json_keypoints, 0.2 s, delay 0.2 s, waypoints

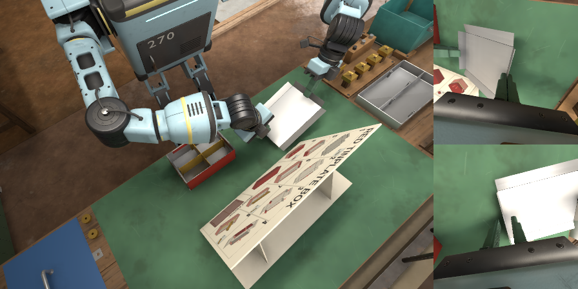R 488 96 32, -5 45 -89, -11 89 45, 24. L 465 286 74, 4 -36 -93, -12 92 -37, 0. Base. Camera 831 -196 725, -48 17 -86, 49 86 -10
{"right": {"points": [494.4, 42.5, 139.5, 490.4, 76.4, 22.4, 485.4, 115.4, 42.1]}, "left": {"points": [460.0, 330.0, 185.6, 463.3, 295.6, 70.2, 465.7, 277.1, 77.5]}, "base": [0.0, 0.0, 0.000]}

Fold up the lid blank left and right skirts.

{"right": {"points": [495.5, 35.5, 156.2, 491.5, 67.8, 38.6, 486.6, 107.2, 57.9]}, "left": {"points": [462.4, 309.9, 165.8, 462.9, 299.4, 45.8, 465.2, 279.8, 49.2]}, "base": [0.2, 0.2, 0.000]}
